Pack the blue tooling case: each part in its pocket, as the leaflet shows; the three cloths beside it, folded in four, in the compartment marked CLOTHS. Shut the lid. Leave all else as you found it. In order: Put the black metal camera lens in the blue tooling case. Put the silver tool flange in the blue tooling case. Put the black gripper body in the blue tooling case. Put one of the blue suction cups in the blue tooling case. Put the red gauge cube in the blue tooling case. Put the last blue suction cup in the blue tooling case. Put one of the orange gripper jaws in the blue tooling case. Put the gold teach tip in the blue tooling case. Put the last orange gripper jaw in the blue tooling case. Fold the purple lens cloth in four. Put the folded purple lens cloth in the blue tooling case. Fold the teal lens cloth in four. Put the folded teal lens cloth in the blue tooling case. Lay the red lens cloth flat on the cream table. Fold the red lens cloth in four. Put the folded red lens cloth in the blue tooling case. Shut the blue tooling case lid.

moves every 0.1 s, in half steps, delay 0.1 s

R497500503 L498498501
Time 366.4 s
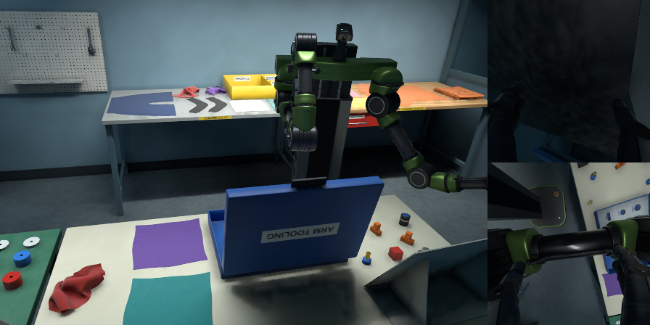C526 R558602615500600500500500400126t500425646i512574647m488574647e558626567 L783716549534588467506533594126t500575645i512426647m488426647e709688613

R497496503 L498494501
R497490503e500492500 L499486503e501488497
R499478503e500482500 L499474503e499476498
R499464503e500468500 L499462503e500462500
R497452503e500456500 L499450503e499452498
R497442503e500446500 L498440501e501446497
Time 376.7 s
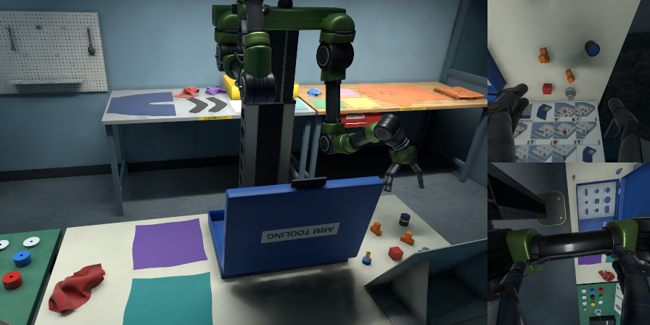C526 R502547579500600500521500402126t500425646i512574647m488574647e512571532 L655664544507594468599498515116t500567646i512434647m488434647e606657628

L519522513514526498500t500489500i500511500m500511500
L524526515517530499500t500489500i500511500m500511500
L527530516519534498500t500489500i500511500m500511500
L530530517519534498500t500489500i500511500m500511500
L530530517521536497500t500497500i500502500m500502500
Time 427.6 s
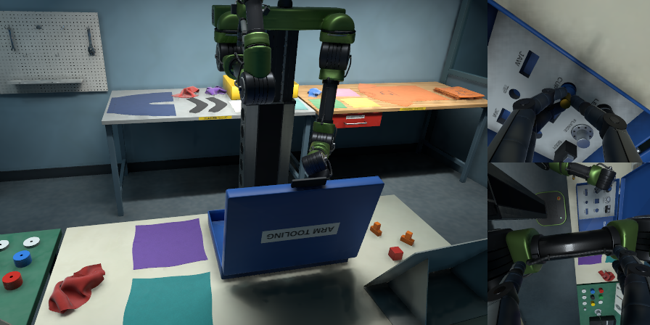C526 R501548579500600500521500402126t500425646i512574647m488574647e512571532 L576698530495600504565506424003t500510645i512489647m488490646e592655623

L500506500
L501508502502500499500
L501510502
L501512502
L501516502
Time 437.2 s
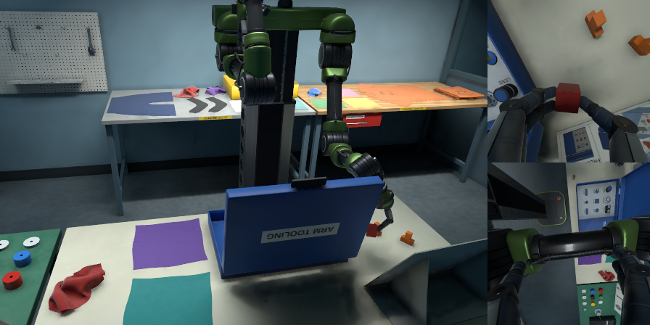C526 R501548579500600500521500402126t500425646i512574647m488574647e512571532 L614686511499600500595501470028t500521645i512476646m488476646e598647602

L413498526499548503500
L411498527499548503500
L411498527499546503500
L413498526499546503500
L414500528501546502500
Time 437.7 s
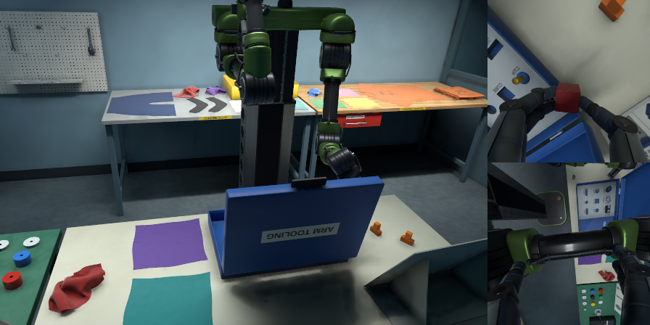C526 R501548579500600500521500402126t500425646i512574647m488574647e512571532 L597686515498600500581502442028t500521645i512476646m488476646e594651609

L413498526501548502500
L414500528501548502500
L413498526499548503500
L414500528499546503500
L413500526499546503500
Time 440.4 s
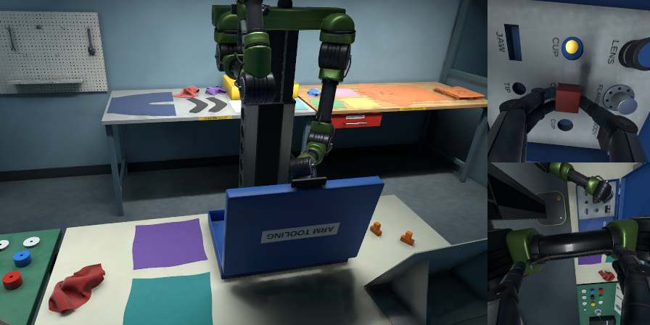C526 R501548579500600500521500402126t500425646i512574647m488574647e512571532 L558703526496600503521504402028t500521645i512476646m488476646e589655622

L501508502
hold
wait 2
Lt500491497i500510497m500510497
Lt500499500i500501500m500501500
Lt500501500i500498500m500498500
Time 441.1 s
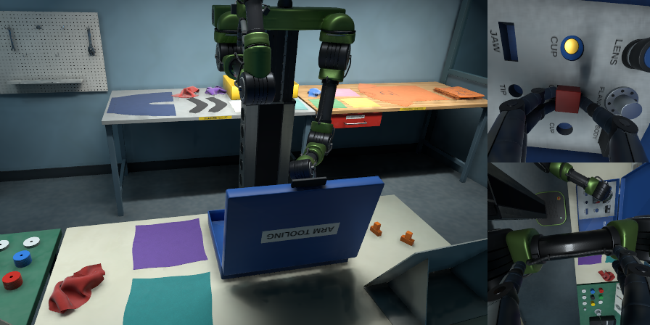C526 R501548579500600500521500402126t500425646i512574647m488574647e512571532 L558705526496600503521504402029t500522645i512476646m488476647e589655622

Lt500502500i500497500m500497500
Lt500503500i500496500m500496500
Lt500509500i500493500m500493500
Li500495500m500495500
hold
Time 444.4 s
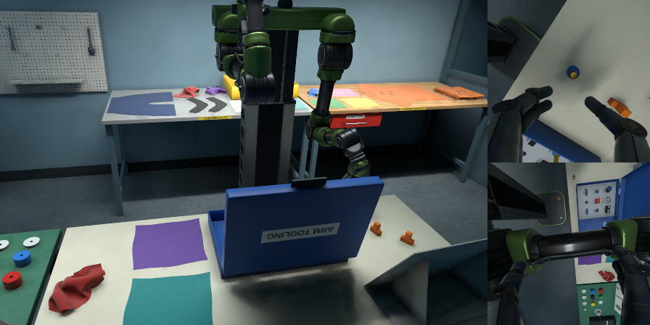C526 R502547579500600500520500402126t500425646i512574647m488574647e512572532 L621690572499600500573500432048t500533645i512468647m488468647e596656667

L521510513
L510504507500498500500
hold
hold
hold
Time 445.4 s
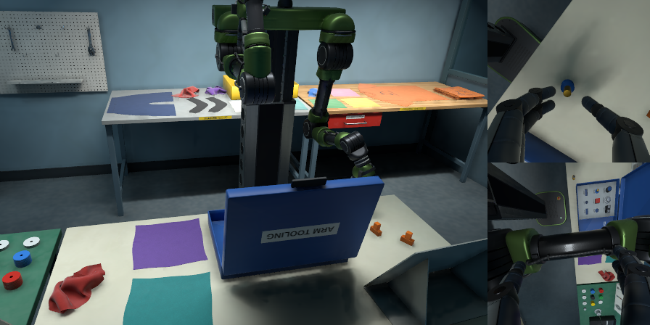C526 R502547579500600500521500402126t500425646i512574647m488574647e512572532 L627696575500600500576500435038t500528645i512473647m488473647e593656669

L500542500t500498500i500503500m500503500
L500534500t500493499i500506499m500506499
L501526502t500501500i500500501m500500501
L499516503t500501500
L499508503t500502501i500499500m500499500
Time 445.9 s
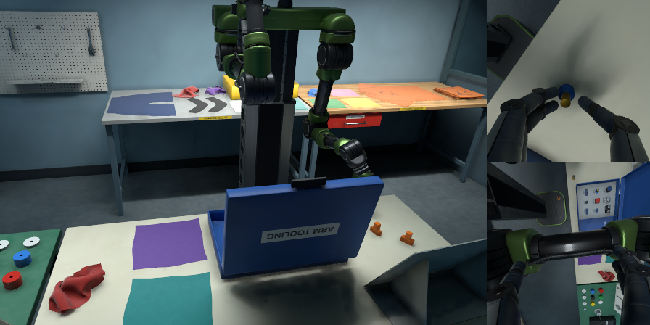C526 R502547579500600500521500402126t500425646i512574647m488574647e512572532 L627704574500600500576500435030t500524645i512477647m488477647e593656670

hold
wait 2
L498498501t500495500i500504500m500504500
L497498499
Lt500495500i500504500m500504500
Lt500495500i500504500m500504500
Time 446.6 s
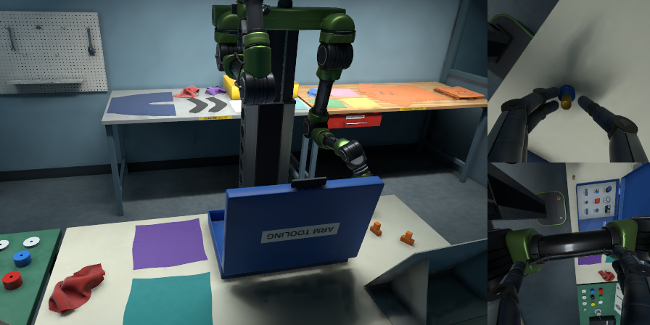C526 R502548579500600500521500402126t500425646i512574647m488574647e512572532 L627704574500600500576500435025t500521646i512479646m488479646e593655670

Lt500495500i500504500m500504500
Lt500495500i500504500m500504500
Lt500495500i500504500m500504500
Lt500495500i500504500m500504500
Lt500495500i500504500m500504500
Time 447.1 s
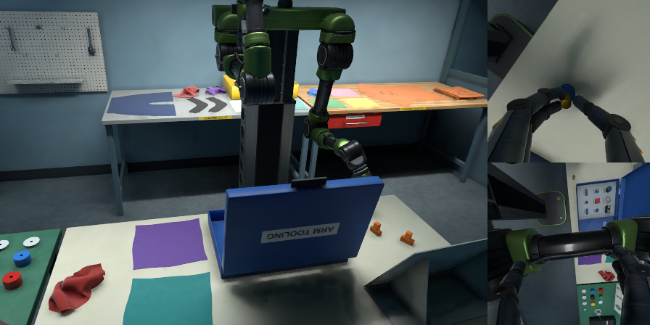C526 R502548579500600500521500402126t500425646i512574647m488574647e512572532 L627704574500600500576500435013t500514646i512485646m488485646e593656670

Lt500495500i500504500m500505500
Lt500500499i500505500m500499500
Lt500497499i500501500m500501500
Lt500494497i500503498m500504498
Lt500490496i500505497m500507497
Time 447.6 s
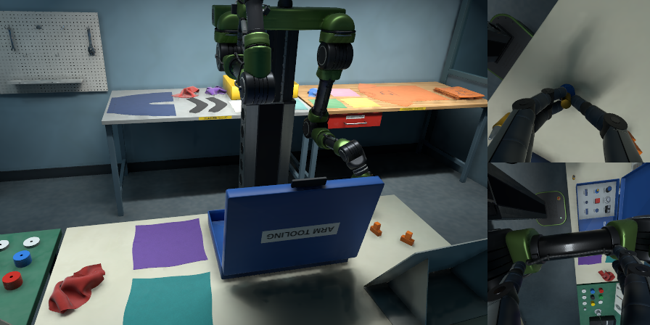C526 R502548579500600500521500402126t500425646i512574647m488574647e512572532 L627704574500600500576500435007t500511646i512488647m488487647e593656670

Lt500493497i500504498m500506498
hold
Li500504498m500506498
hold
hold
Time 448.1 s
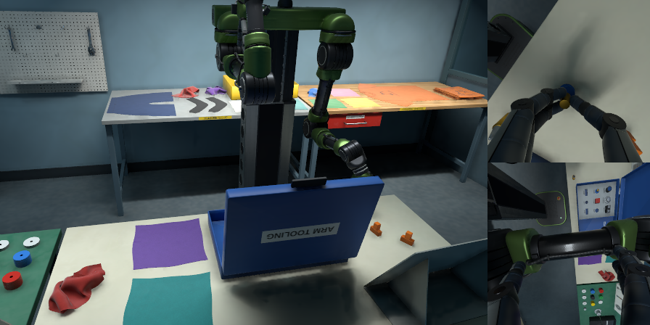C526 R502548579500600500521500402126t500425646i512574647m488574647e512572532 L627704574500600500576500435004t500509645i512488646m488487646e593656670

L498488501t500493498i500505499
L498474501m500507498
L500454500t500493497i500506498
L498438501m500507497
L496424500
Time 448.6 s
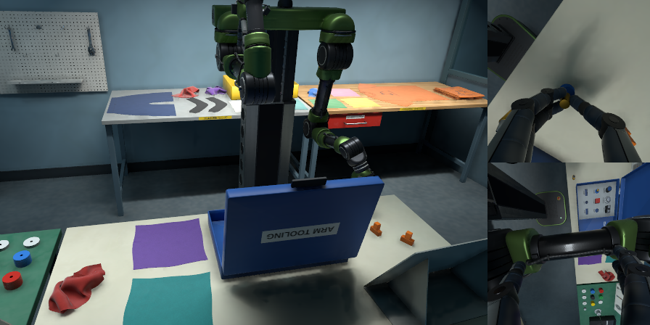C526 R502547579500600500521500402126t500425646i512574647m488574647e512572532 L626700574500600500576500435004t500509645i512488646m488487647e593656669

L487418495
L463428481t500493497m500507497
L438446464500502500500
L414468449503504501500t500492497i500506498m500508497
L401486439
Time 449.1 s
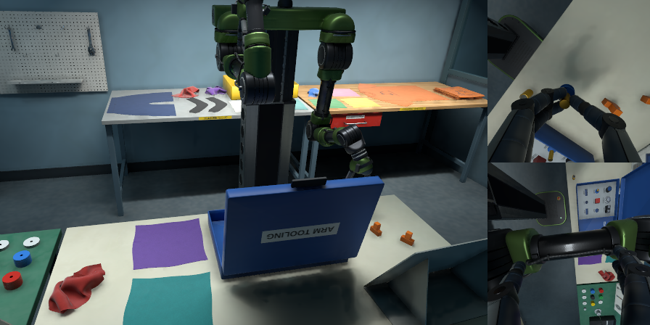C526 R502547579500600500521500402126t500425646i512574647m488574647e512572532 L620685570500600500575500434004t500509645i512489646m488488646e596657664

L394494435501504502500
L392498434501504502500
L391498437501506502500
L391498437
L391498437502504504500
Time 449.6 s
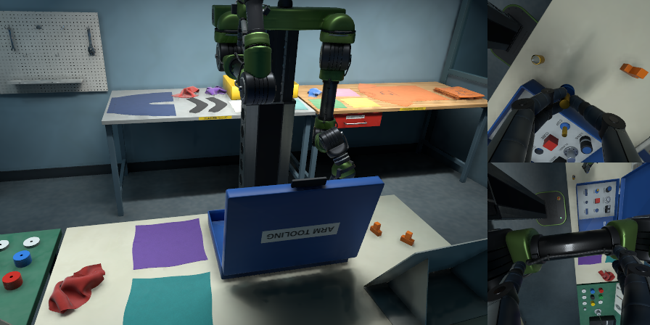C526 R502548579500600500521500402126t500425646i512574647m488574647e512572532 L597684556500600501573501432004t500509645i512489646m488488646e599659649

L392498434500504504500
L392498434500506504500
L392498434
L393498436501504502500
L393498436501504502500
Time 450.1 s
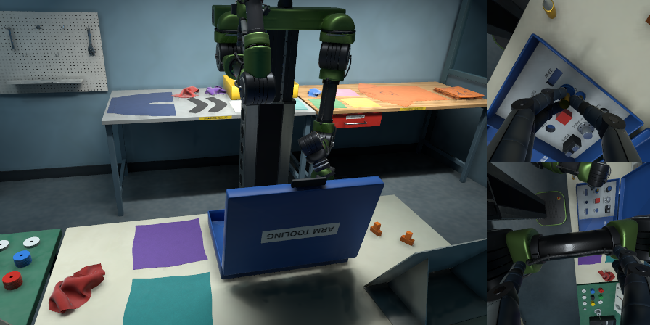C526 R501548579500600500521500402126t500425646i512574647m488574647e512572532 L574684542498600502571502430004t500509645i512489646m488488646e593657631

L391498437501504502500
L393498436501506502500
L393500438
L401506441499504503500
L420524453
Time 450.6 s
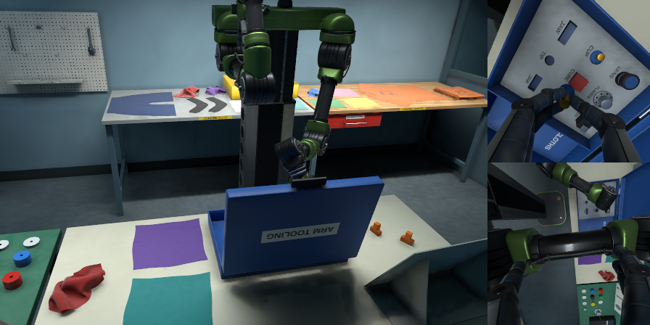C526 R501548579500600500521500402126t500425646i512574647m488574647e512571532 L551685528498600503569504427004t500509645i512489646m488488646e582651614

L441542467499502503500
L468552482499502503500
L486554493
L496546500
L501538502
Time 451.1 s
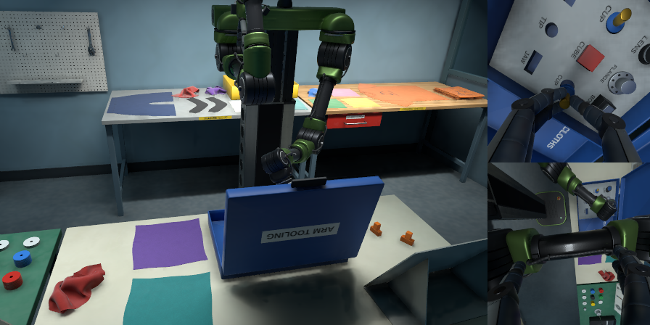C526 R501548579500600500521500402126t500425646i512574647m488574647e512571532 L541694522497600503568504426004t500509645i512489646m488488646e575647607

L501524502
hold
hold
hold
hold
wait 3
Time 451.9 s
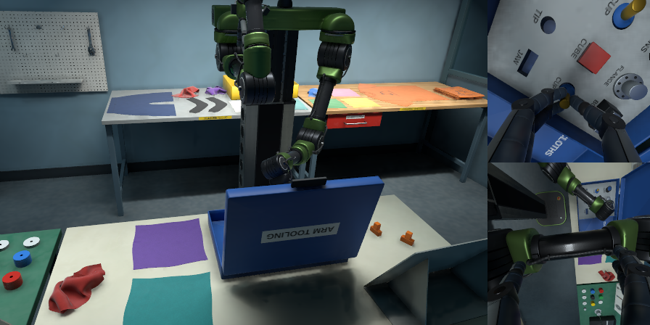C526 R501548579500600500521500402126t500425646i512574647m488574647e512571532 L541698522497600503567504426004t500509645i512489646m488488646e575647607

L503498503
hold
Lt500493497i500507497
hold
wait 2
L499500503
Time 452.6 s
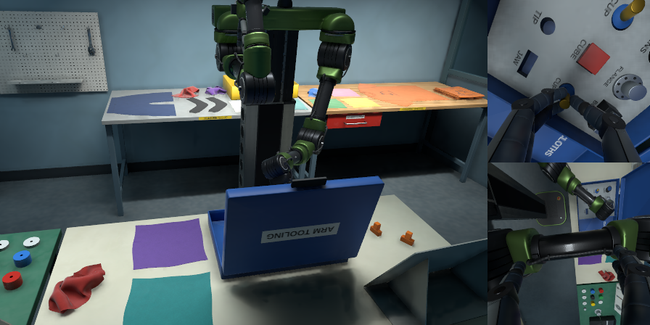C526 R501548579500600500521500402126t500425646i512574647m488574647e512571532 L542698522497600503568504426003t500509645i512489646m488488646e576647608

L499502503
L501504502
L502508504
L502510504
L502512504
L501512502
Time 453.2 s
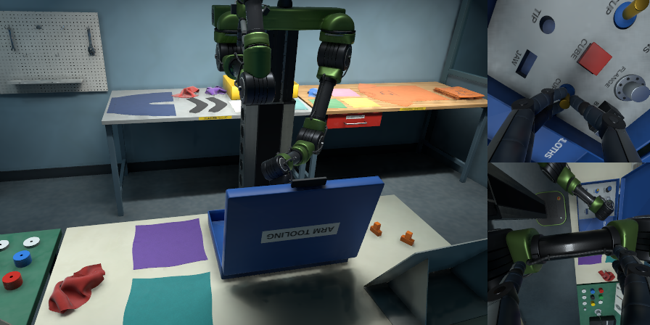C526 R501548579500600500521500402126t500425646i512574647m488574647e512571532 L541700522497600503567504426003t500509645i512489646m488488646e576647608

L502514504
L502516504
L504514505i500504499m500508497
L504512505
hold
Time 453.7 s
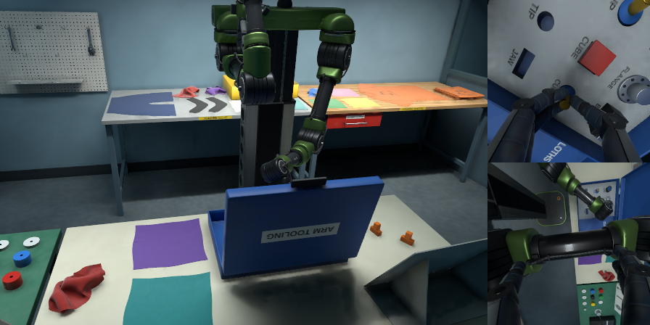C526 R501548579500600500520500402126t500425646i512574647m488574647e512572532 L541702522497600503568504426003t500509645i512490645m488488646e576647608

hold
hold
Lt500496498i500502499m500504498
Lt500499500i500500499m500501500
Lt500502500i500498500m500499500
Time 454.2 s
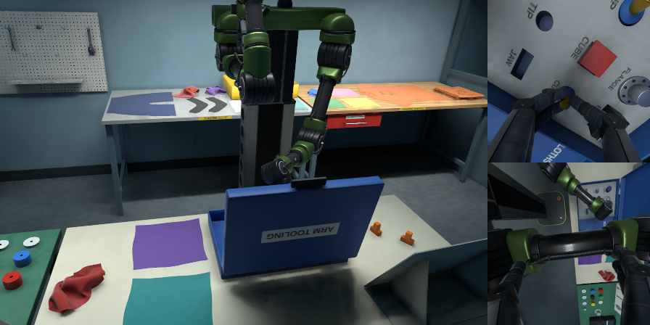C526 R501548579500600500521500402126t500425646i512574647m488574647e512571532 L541703522497600503568504426003t500509645i512490646m488488646e576647608

Lt500503500i500497500m500497500
Lt500504500i500496500m500496500
Lt500510500i500491501m500492500
Lt500514500i500487501m500487500
Lm500491500
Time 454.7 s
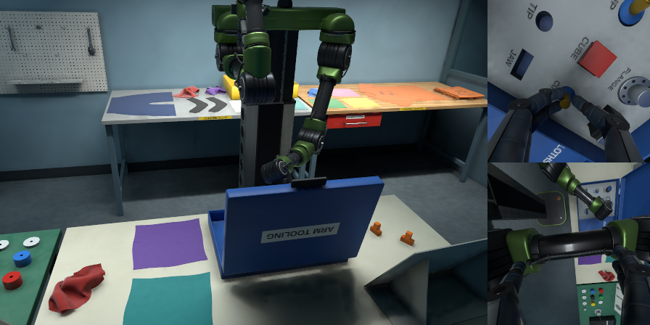C526 R501548579500600500521500402126t500425646i512574647m488574647e512571532 L541703522497600503568504426018t500517645i512483646m488481646e576647608

Li500494500m500496500
hold
hold
hold
L501486502
L501472502
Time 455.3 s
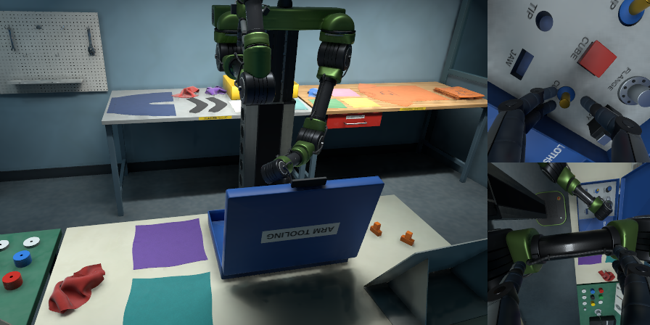C526 R501548579500600500521500402126t500425646i512574647m488574647e512571532 L541703522497600503567504426035t500526645i512475646m488474646e576647608

L501450502
L506436504500498500500
L526428508500492500500
L551434512500486500500
L584454517499478498500
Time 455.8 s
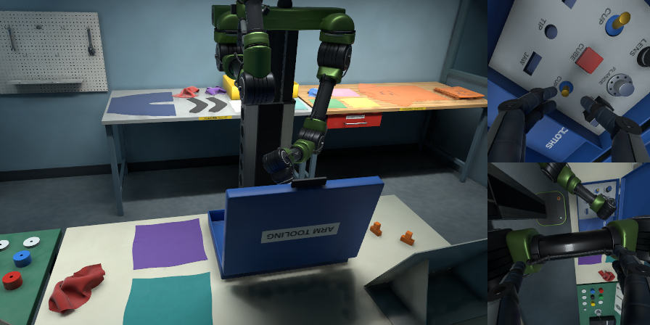C526 R501548579500600500521500402126t500425646i512574647m488574647e512571532 L543691522497600503569504428035t500526645i512475646m488474646e576647608

L610476521501470497500
L625492525501466497500
L628498526501464497500
L628500526498464496500
L628500526498464496500
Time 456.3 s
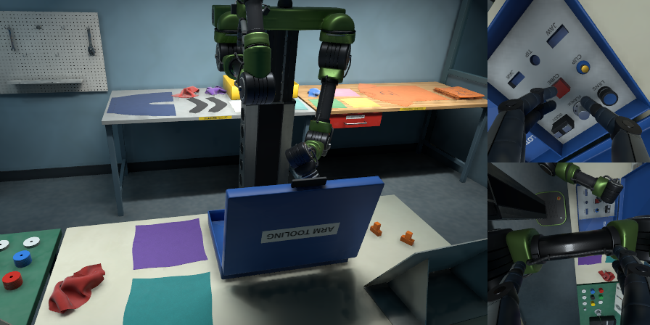C526 R501548579500600500521500402126t500425646i512574647m488574647e512571532 L567687526497600502583503445035t500526645i512475646m488474646e584651613

L628500526498464496500
L628500526499464498500
L628500526501464497500
L628500526501462497500
L628500526500462496500
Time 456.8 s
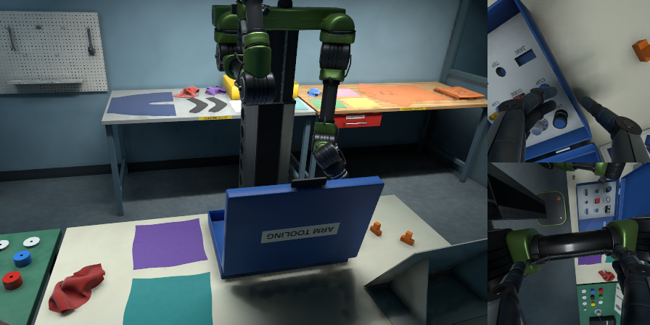C526 R501548579500600500520500402126t500425646i512574647m488574647e512571532 L594687532498600501595502469035t500526645i512475646m488474646e593654619

L627504524498460496500
L620508523498458496500
L612512520499456498500
L600516519501456497500
L590518515501456497500
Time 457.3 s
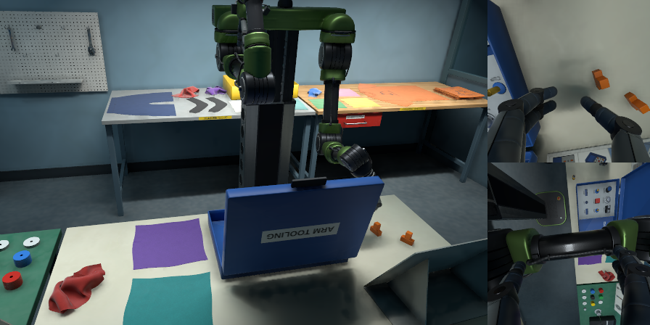C526 R501548579500600500520500402126t500425646i512574647m488574647e512571532 L620689536499600500600501499035t500526645i512475646m488475646e599655620

L576520512501460497500
L564516511499464498500
L548512509500474500500
L534508507500482500500
L518504505500490500500
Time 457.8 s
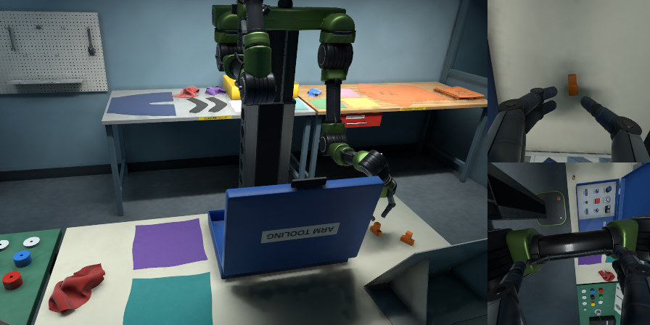C526 R502548579500600500521500402126t500425646i512574647m488574647e512571532 L634693538500600500597500525035t500526645i512475646m488475646e603654618

hold
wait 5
L498500501
hold
hold
hold
